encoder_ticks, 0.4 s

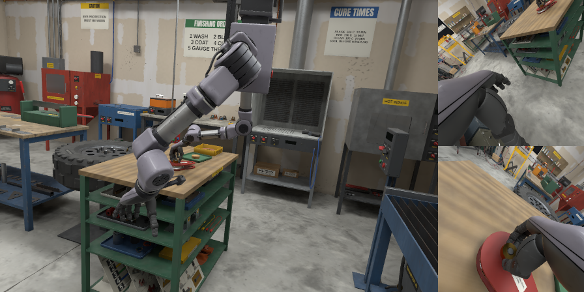R joints -9 11 87 -4 -44 26, 419 -374 51, -1 1 -100, 95 -32 -1, 29, tips 14 27 123, 23 71 125, 5 71 124, -13 68 122, -33 68 109. L joints -45 76 86 135 -31 -89, 228 562 122, -6 0 -100, -78 63 4, 96, tips 15 20 118, 27 -113 120, 5 -115 121, -17 -114 117, -41 -110 98. Torso joints 700. Base. Camera -72 1274 536, 14 -97 -21, -98 -16 9
1949,2172,3034,2002,1549,2344,29,14,27,123,23,71,125,5,71,124,-13,68,122,-33,68,109,1534,2911,3026,3581,1697,1036,96,15,20,118,27,-113,120,5,-115,121,-17,-114,117,-41,-110,98,700,0,0,2048

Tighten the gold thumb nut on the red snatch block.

2055,2063,2894,1631,1297,2999,14,19,57,112,21,50,119,5,63,122,-12,68,122,-32,68,109,1536,2908,3027,3575,1696,1040,96,16,21,118,27,-114,119,5,-115,120,-17,-114,117,-42,-110,97,701,0,0,2048
